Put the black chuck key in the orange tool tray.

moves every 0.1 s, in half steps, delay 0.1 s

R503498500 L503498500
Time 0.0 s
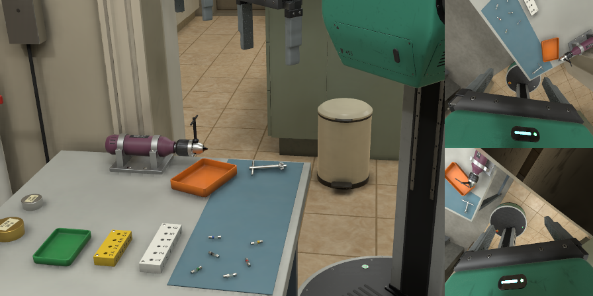C524 R483575598500600500446500584110e466551685 L516571497499600500446500584110e595536452

L500504506500500503500
L495512513498502504500
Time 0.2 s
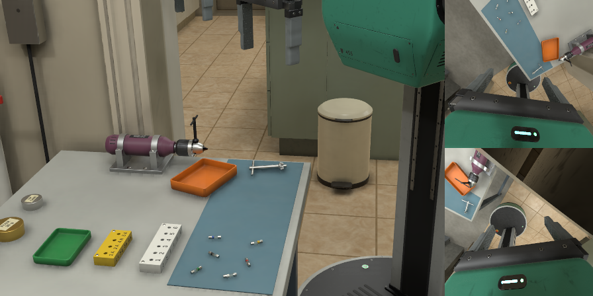C524 R483575598500600500446500584110e466551685 L516571497499600500446500584110e595536452

L491522520498508510500
L485528528497512517495
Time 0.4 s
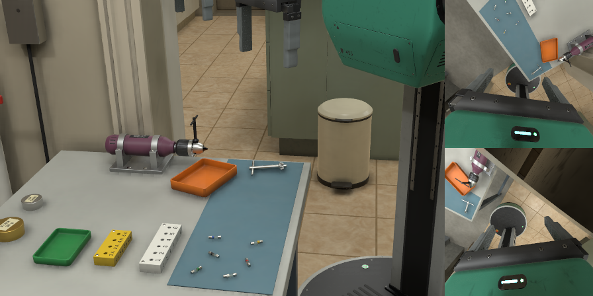C524 R483575598500600500446500584110e466551685 L515573499497600499447499585110e595537452

L484534535497516523500
L481538541496518525494
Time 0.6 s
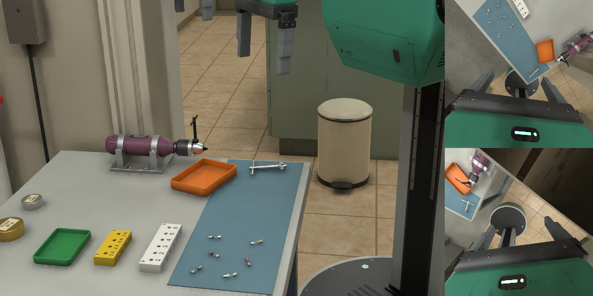C524 R483575598500600500446500584110e466551685 L513576502490599498452497587105e594538451

L480540543496518528500
L480540546495520530494
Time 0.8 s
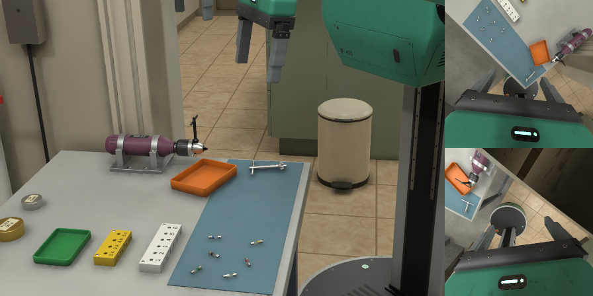C524 R483575598500600500446500584110e466551685 L511581507480598498458494591099e594541451

L480542546495520530500
L480542546495520530493e494524497
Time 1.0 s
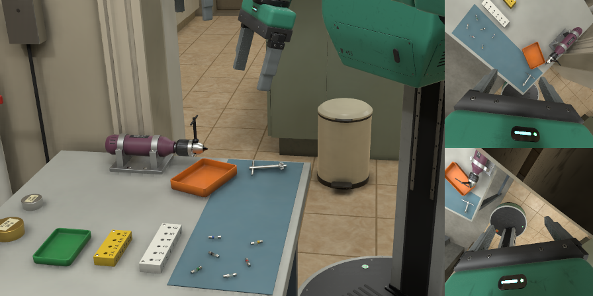C524 R483575598500600500446500584110e466551685 L508585512469595497466492594093e593544451

L482540545496520528500
L482540545496520528494
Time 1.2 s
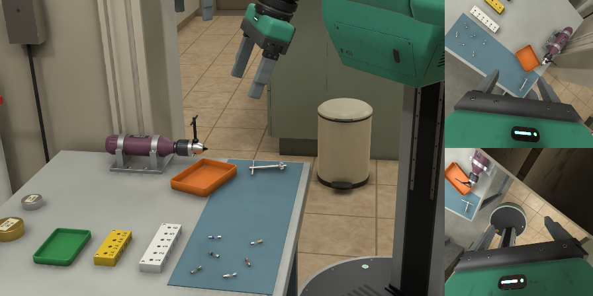C524 R483575598501600500446500584110e466551685 L506590517459591498474490596086e593546450

L482538545496520531500
L482538545496520531493
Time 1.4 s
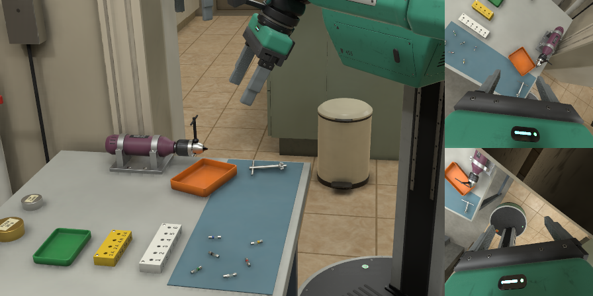C524 R483575598500600500446500584110e466551685 L504595521450586500483490598080e591550450

L480538543496518528500
L479536542496518528494
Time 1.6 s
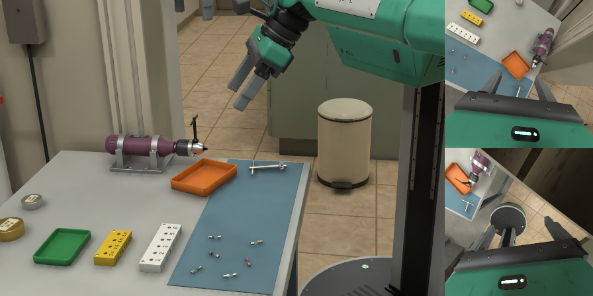C524 R483575598500600500446500584110e466551685 L501599526440580503491490599073e590554450

L479534539495520530500
L479534536495520530500
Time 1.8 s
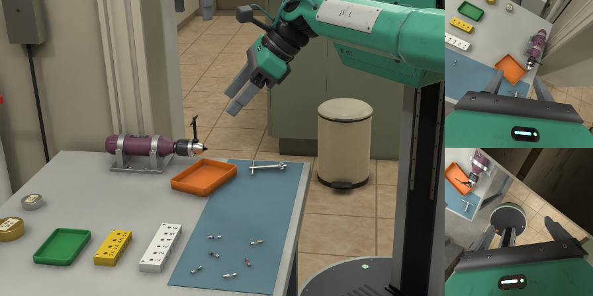C524 R483575598500600500446500584110e466551685 L499603531433574506499491600067e588559451

L479534533495520530500e496554504
L479532531495520530500e500550503
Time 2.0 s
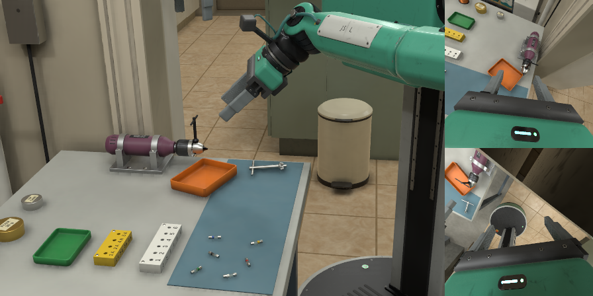C524 R483575598500600500446500584110e466551685 L496607535426566510507493600067e587565451

L480528525496518528500
L480526519496516525500
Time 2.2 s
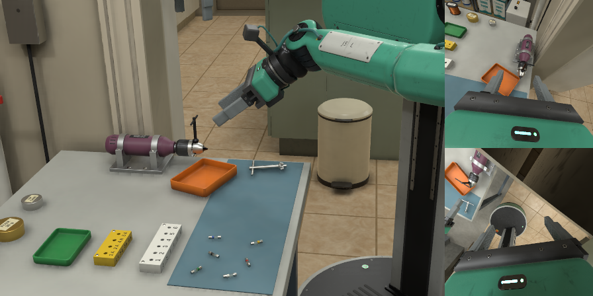C524 R483575598500600500446500584110e466551685 L493610538420558514515497599067e587571452

L481524515497512517500
L486522511
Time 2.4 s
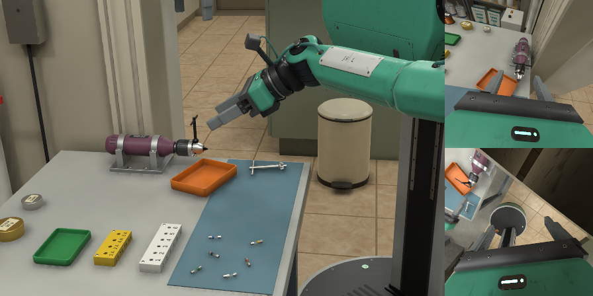C524 R483575598500600500446500584110e466551685 L491613540416552518521500598067e588576452

L490514507
L497504503501500501500
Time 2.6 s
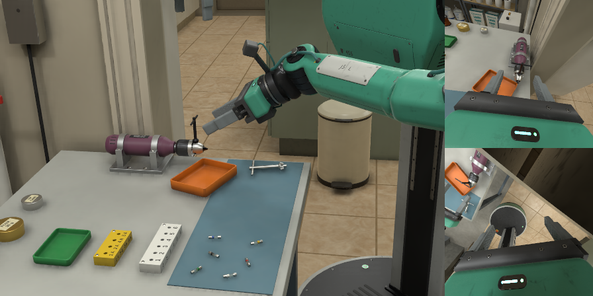C524 R483575598500600500446500584110e466551685 L489616540416551519522500598067e587579453

hold
hold
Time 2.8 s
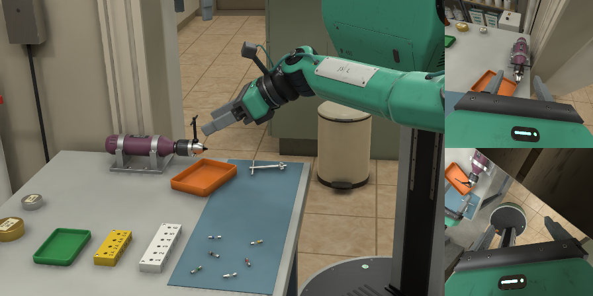C524 R483575598501600500446500584110e466551685 L489616541416550519522500598067e587580453

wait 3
L503498500
hold
hold
L496500504500500500484
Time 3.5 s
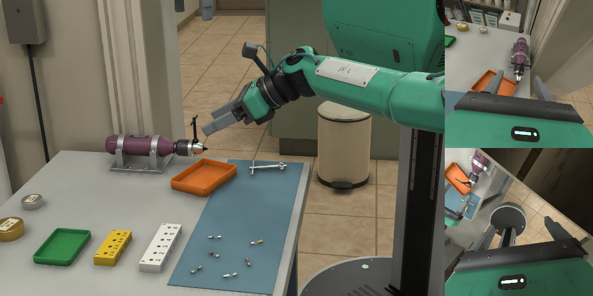C524 R483575598500600500446500584110e466551685 L489616541416550519522500598067e587581453

L486506508500500500467
L473512512
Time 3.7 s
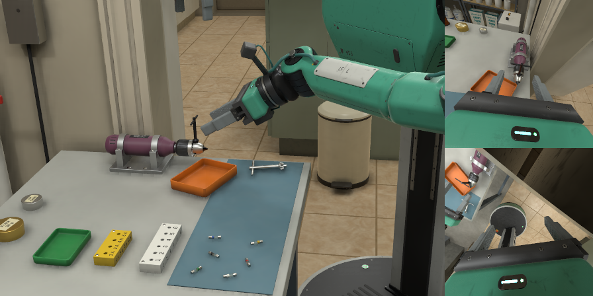C524 R483575598500600500446500584110e466551685 L488616541416550519522500598053e586581453

L466516513499500501477
L471514511
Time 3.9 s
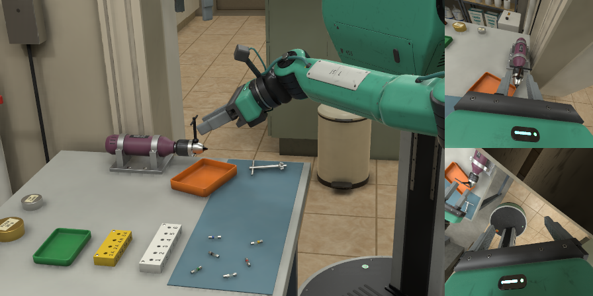C524 R483575598500600500446500584110e466551685 L484618542416550519522500598024e584582455

L481510507
L491504503e489496505
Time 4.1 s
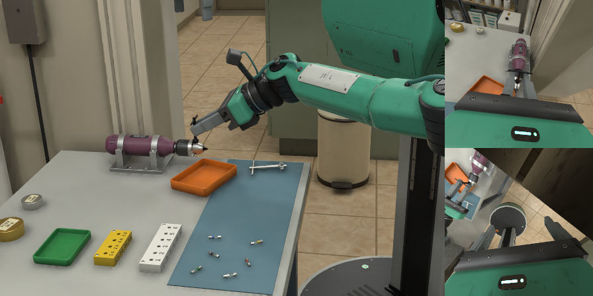C524 R482575598501600500446500584110e466551685 L481620543415550519522501598019e581584457

Le494494503
hold
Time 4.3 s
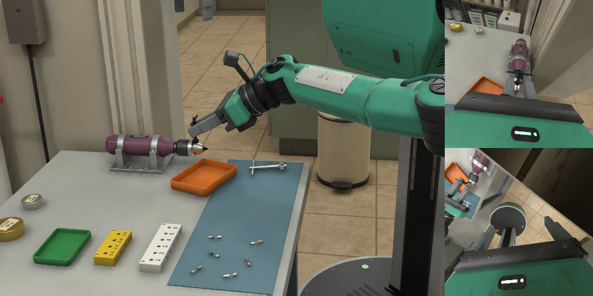C524 R483575598500600500446500584110e466551685 L480620544415550519522501598019e580583457

L503496500500500500481
hold
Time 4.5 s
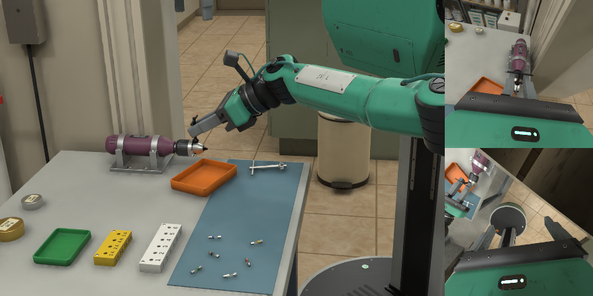C524 R483575598500600500446500584110e466551685 L480620544415550519522501598018e579583457

L503498500
hold
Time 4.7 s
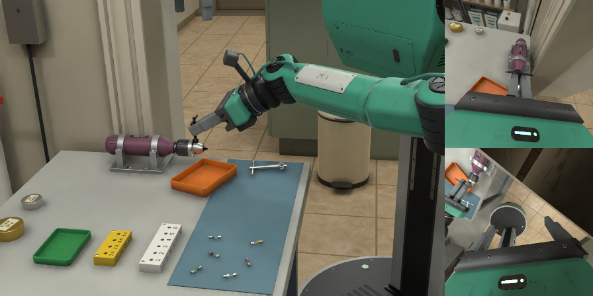C524 R483575598500600500446500584110e466551685 L480620544415550519522501598005e579583457

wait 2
L503492500
L503484500
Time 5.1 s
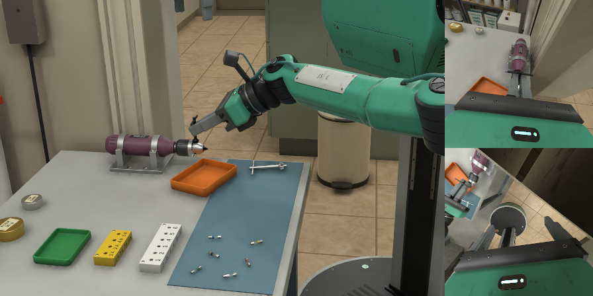C524 R483575598501600500446500584110e466551685 L480620544415550519522500598005e579583457

L503478497497500494500
L503474497496502487500
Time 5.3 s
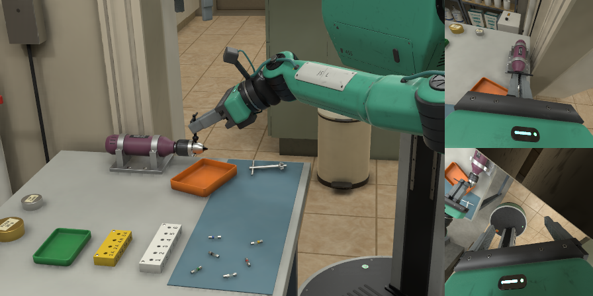C524 R483575598501600500446500584110e466551685 L480618544416550519522501598005e579582457

L503480494491506479500
L505486490487508471500
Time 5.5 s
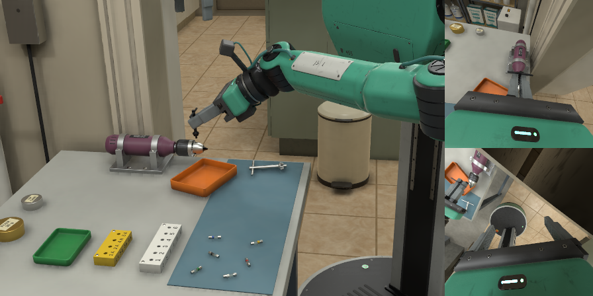C524 R483575598500600500446500584110e466551685 L481616543419556519523501597005e578577457

L506490486485508467500
L506494483487508466500e478410512
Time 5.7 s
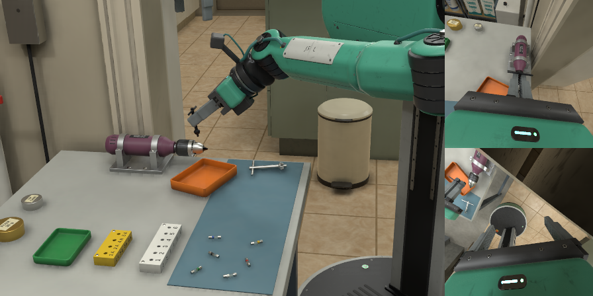C524 R483575598500600500446500584110e466551685 L481615542427565518527504596005e576568457

L506496480485508467500e478420518
L508496479485508467500
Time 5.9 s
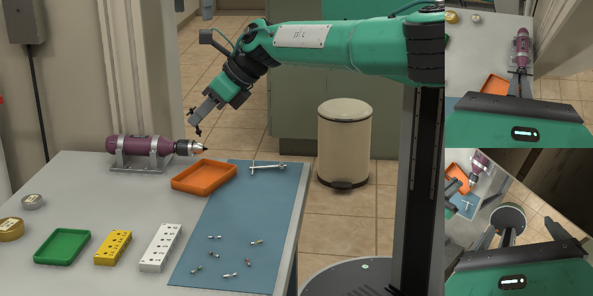C524 R483575598500600500446500584110e466551685 L481614540436575517530505595005e573559458

L508500479485508467500
L506500478485508467500
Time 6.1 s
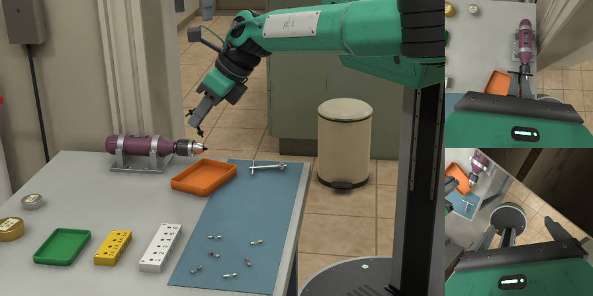C524 R483575598500600500446500584110e466552685 L482614538446583514534506594005e571552460

L506504478485508467500
L508506479487508469500
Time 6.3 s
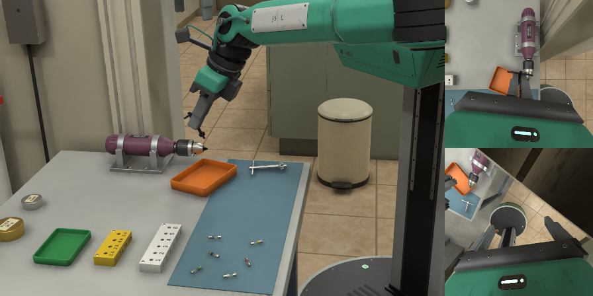C524 R483575598500600500446500584110e466551685 L482615535457590511537507592005e569548463

L509506480487508469500
L509508480487508469500
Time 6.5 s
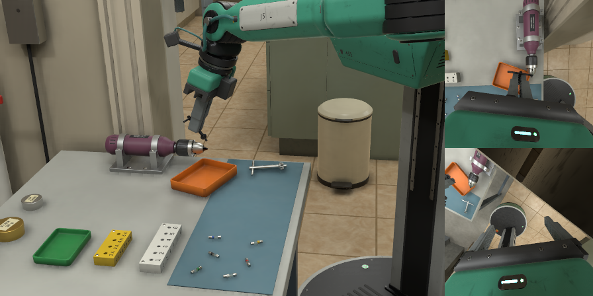C524 R483575598500600500446500584110e466551685 L483616533469595507541507591005e566546465

L508510482485508467500e461492534
L506512483485508467500e459490539
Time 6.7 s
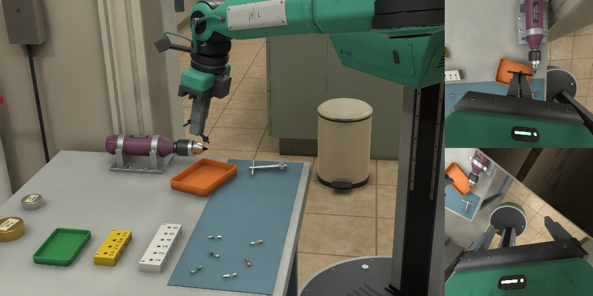C524 R483575598500600500446500584110e466551685 L483617531481598503545506589005e563545468

L505514485485508467500
L506516486487508469500
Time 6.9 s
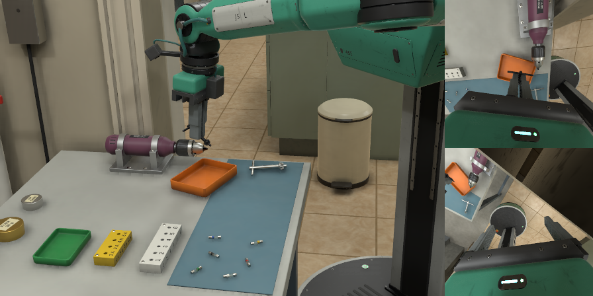C524 R483575598500600500446500584110e466551685 L484618529493600498548505588005e559543472

L506518489487508469500
L506522489485508470500
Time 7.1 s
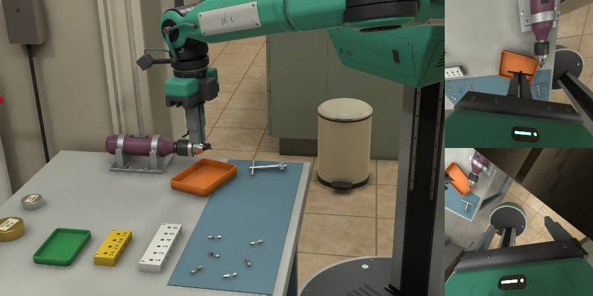C524 R483575598500600500446500584110e466551685 L484620528505600494551503586005e555544476

L506532492485506473500
R503498500 L506540494489506477500
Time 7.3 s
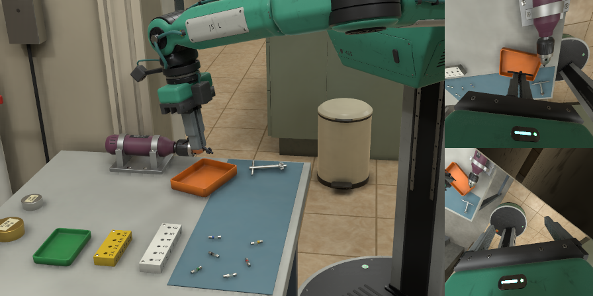C524 R483575598500600500446500584110e466551685 L484623527517598488554501584005e550545480

L504540496493504487500
L504536496
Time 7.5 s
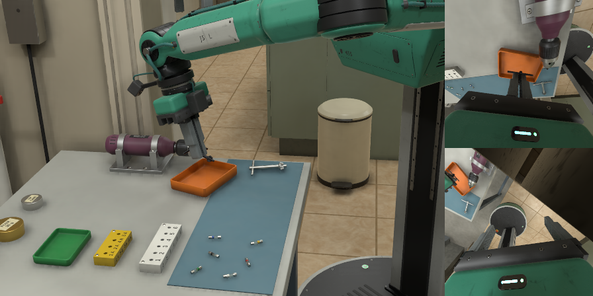C524 R482575598500600500446500584110e466551685 L484628527524596485556499583005e547549484

L503520497
hold
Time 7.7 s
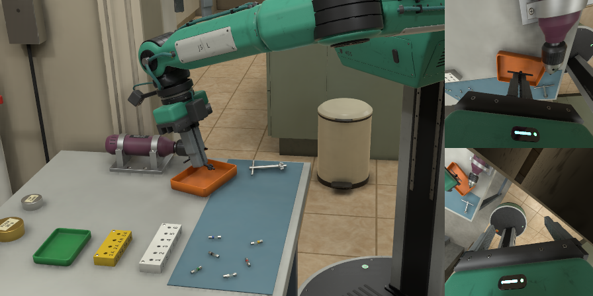C524 R482575598501600500446500584110e466551685 L485632526525595484556500583005e545551485

hold
hold
L503500500
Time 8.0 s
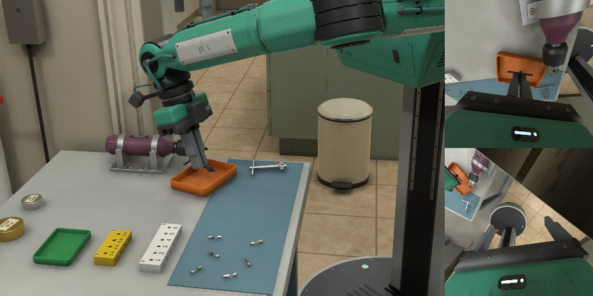C524 R483575598500600500446500584110e466551685 L485632526524596484556500583005e545552485

L503506500e497498506
L504508502e497500506
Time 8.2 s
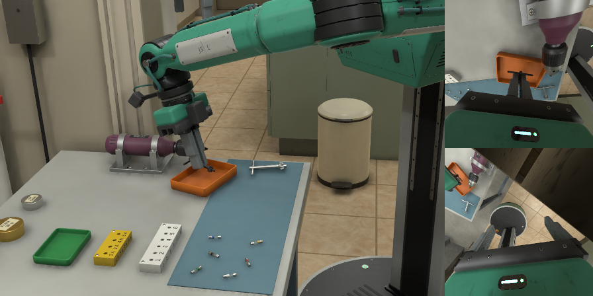C524 R482575598501600500446500584110e466551685 L485632526524596484556500583005e545552486

L504508502
L504510502
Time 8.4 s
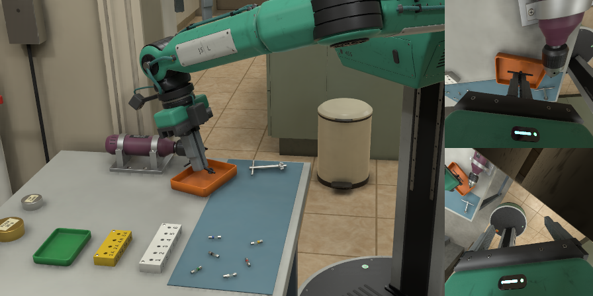C524 R483575598501600500446500584110e466551685 L485633527524596484556500583005e545551486

L503508500
L503508500
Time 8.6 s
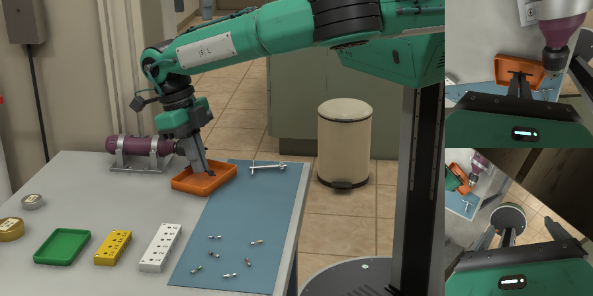C524 R483575598501600500446500584110e466551685 L485635527524596484556500583005e545552486

L504508502
L504508502
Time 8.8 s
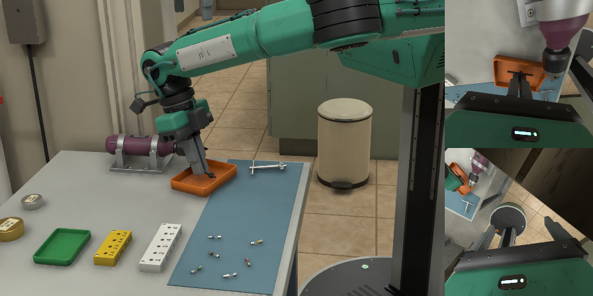C524 R483575598500600500446500584110e466551685 L485636527524596484556500583005e545553486

L503508500
L501508499
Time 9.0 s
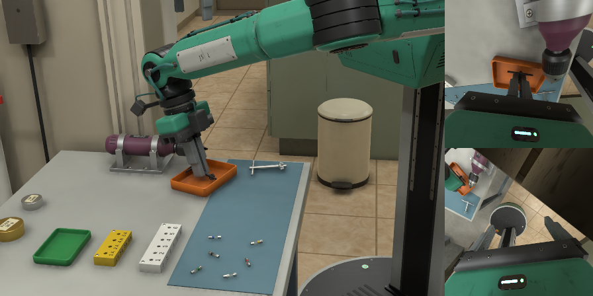C524 R483575598500600500446500584110e466551685 L485637527524596484556500583005e545554486

L504510499
L503498500
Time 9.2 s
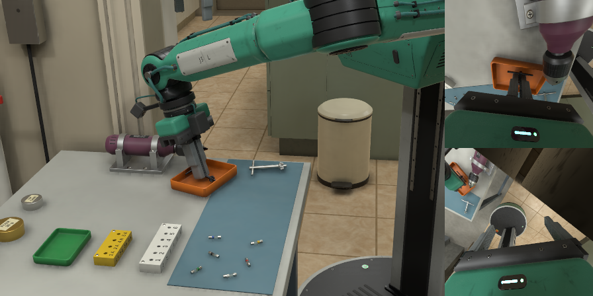C524 R483575598500600500446500584110e466551685 L485638527525596484556500583005e544554486

hold
hold
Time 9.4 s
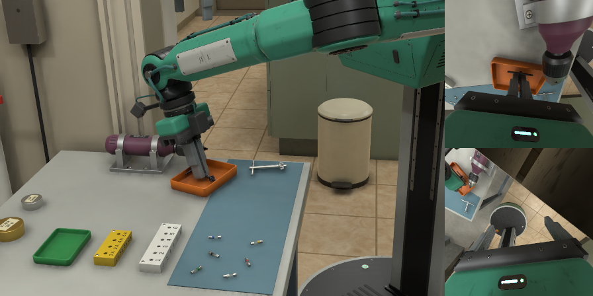C524 R483575598500600500446500584110e466551685 L485638527524596483556500583005e544554487

hold
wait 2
L504498499500500500514
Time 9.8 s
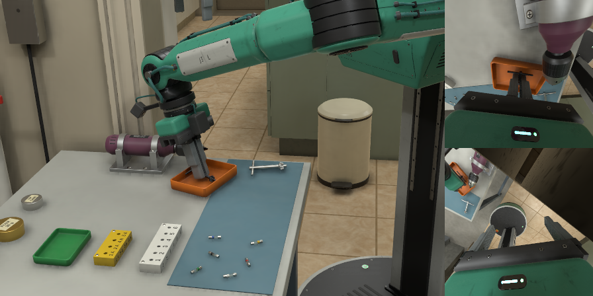C524 R483575598501600500446500584110e466551685 L485638527524596484556500583005e544554486

L504498499500500500511
L501496499500500500511
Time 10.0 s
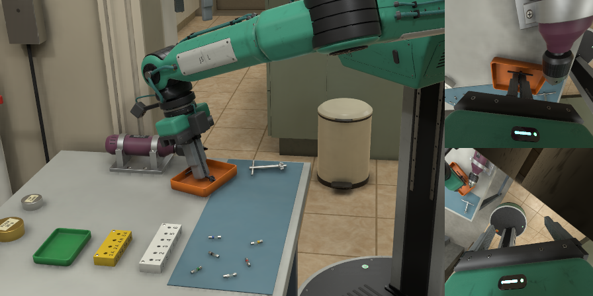C524 R483575598501600500446500584110e466551685 L485638527524596484556500583015e544554486

L501496499
hold
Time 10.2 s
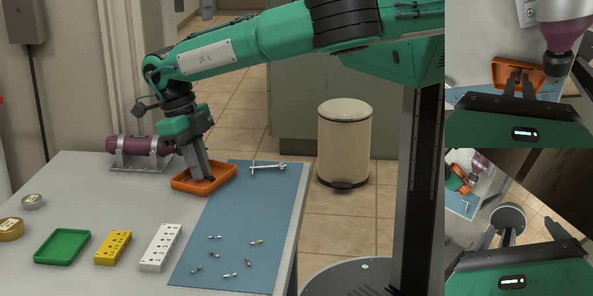C524 R483575598500600500446500584110e466551685 L485637527525596484556500583017e544554486

hold
L503496500
L501484501
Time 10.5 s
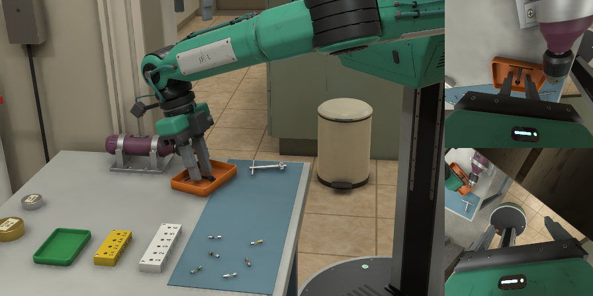C524 R483575598501600500446500584110e466551685 L485637527525596484556500583026e544554486

L501468501
L500442500
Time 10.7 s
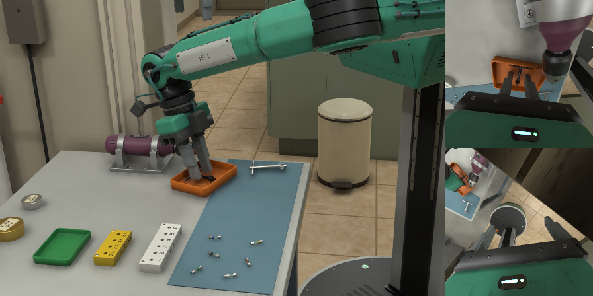C524 R482575598501600500446500584110e466551685 L485636527525596484556500583026e545554486

L500420500500500500540e507456502
L501408501500500500540
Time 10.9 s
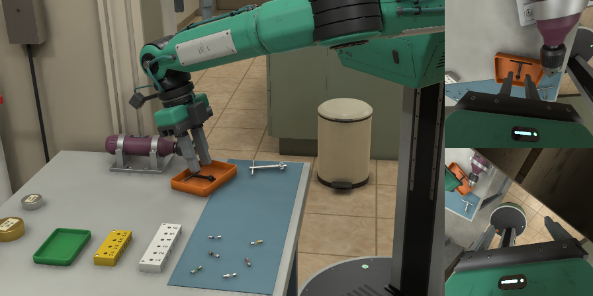C524 R482575598501600500446500584110e466551685 L485631527525596484556500583026e545551486

L503410500500500500540
L501432499500500500520
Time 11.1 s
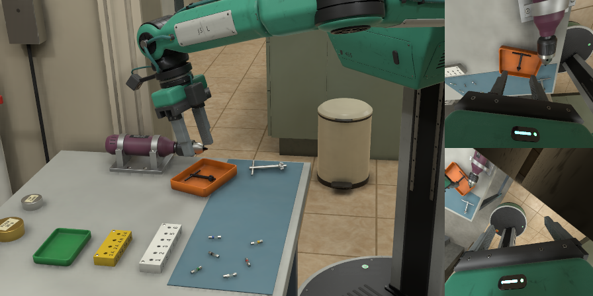C524 R483575598501600500446500584110e466552685 L484621527524596484556500583060e546545486

L503456497
L504478499
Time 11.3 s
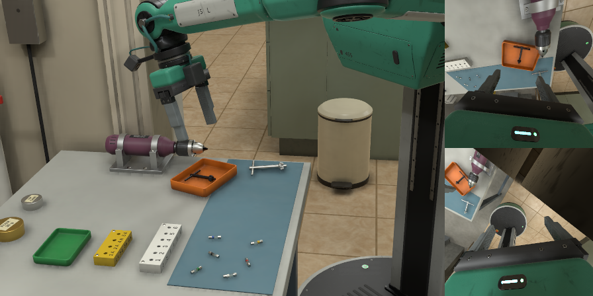C524 R483575598500600500446500584110e466552685 L484613527524596484556500583080e547541486

hold
L503498500
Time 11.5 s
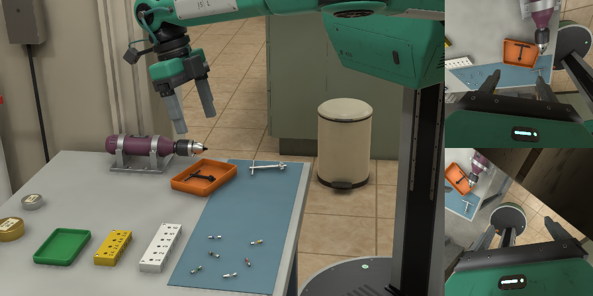C524 R483575598501600500446500584110e466552685 L485610527524596484556500583080e548540486

hold
hold
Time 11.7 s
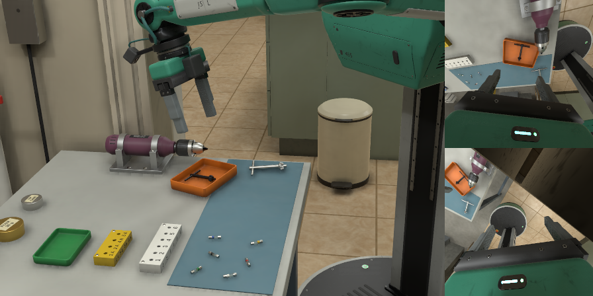C524 R482575598501600500446500584110e466552685 L485610527524596484556500583080e548540486

hold
hold
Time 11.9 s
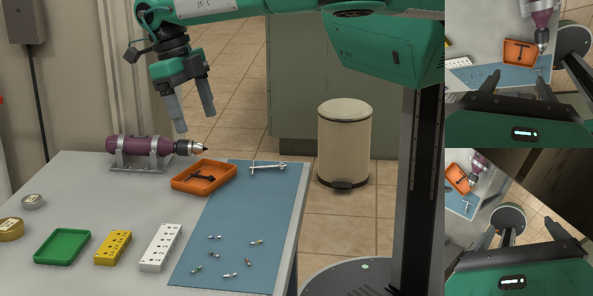C524 R483575598501600500446500584110e466552685 L484610527525596484556500583080e548540486

hold
hold
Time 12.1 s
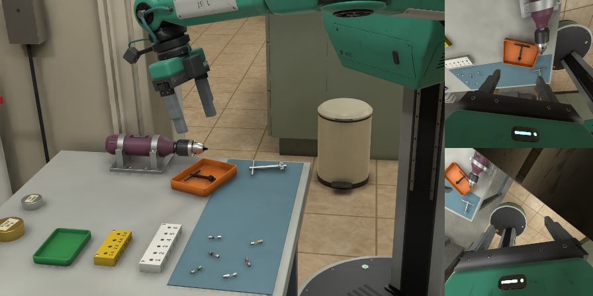C524 R483575598501600500446500584110e466552685 L484610527525596484556500583080e548540486

hold
hold
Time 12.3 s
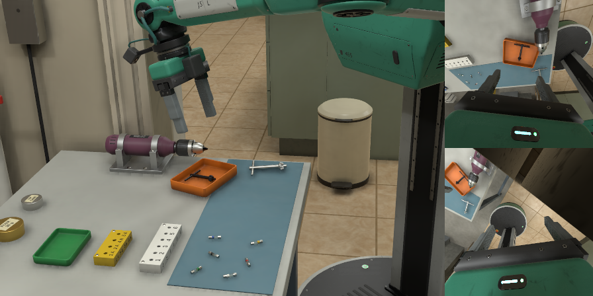C524 R483575598501600500446500584110e466552685 L484610527525596484556500583080e548540486

done
